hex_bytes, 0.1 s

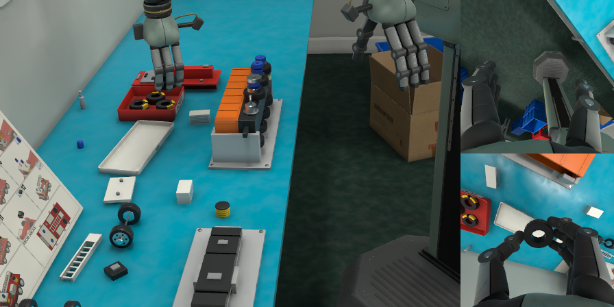R -189 616 1478, -1 100 0, 32 0 -95, 46, tips 0 -30 145, 23 25 146, 0 34 147, -23 26 146. L 237 489 1164, 0 100 0, -49 0 87, 126, tips 0 76 145, 23 -74 147, 0 -74 147, -23 -74 147. Base. Camera 808, -3 49 87, 100 7 0

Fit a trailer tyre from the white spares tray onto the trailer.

8BB8B17DE7F97EF656C008008008008007F2802800800800800800800800800800800800800000800800800800800800800800800800800800800800800
